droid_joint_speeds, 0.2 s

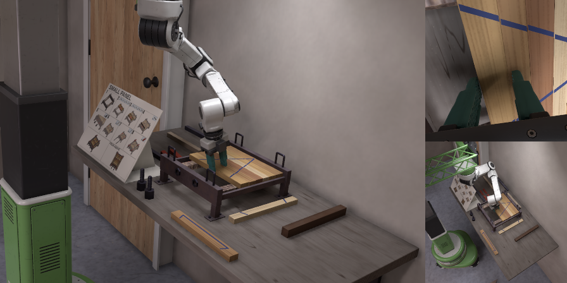R joints -33 68 129 133 -33 -86 -23, 534 -121 104, 26 0 -97, 97 0 26, 43. Torso joints 599. Base. Camera -605 -1427 842, 60 72 -35, 78 -62 8

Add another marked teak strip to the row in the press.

[-0.01, 0.00, 0.00, -0.01, 0.00, 0.01, 0.01, 0.55, 0.000, 0.000, 0.000, 0.00]
